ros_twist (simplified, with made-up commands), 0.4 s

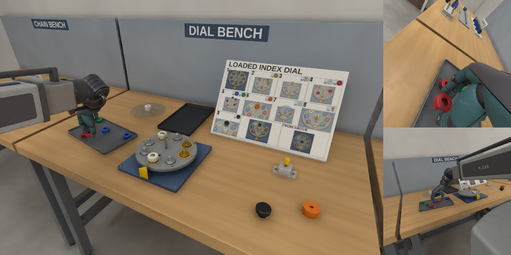R 598 149 45, 0 0 -100, 22 98 0, 29, tips 15 25 122, 23 70 123, 6 69 123, -8 30 73, -17 31 65. Base. Camera 138 -590 494, 74 45 -50, 50 -86 -3

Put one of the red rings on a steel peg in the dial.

twist: {linear: {x: 0.000, y: 0.002, z: 0.021}, angular: {x: 0.00, y: 0.00, z: 0.00}}
gripper: {position: 0.015}
thumb: {thumb_x: 0.000, thumb_y: 0.002, thumb_z: 0.000}
index: {index_x: 0.000, index_y: 0.000, index_z: 0.000}
middle: {middle_x: 0.000, middle_y: -0.003, middle_z: 0.000}
ring: {ring_x: 0.000, ring_y: 0.001, ring_z: -0.005}
little: {little_x: 0.001, little_y: 0.001, little_z: -0.004}
cmd_vel: {linear: {x: 0.000, y: 0.000}, angular: {z: 0.000}}
